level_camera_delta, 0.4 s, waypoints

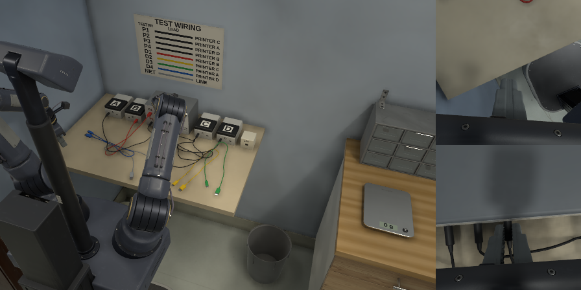R -178 1078 1333, 13 91 39, 95 0 -31, 10. L -592 981 1101, 15 98 14, 67 0 -74, 0. Base. Camera 1116, 2 66 75, 100 -3 0

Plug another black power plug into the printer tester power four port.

R498498498500500500513 L500500500 B500500500
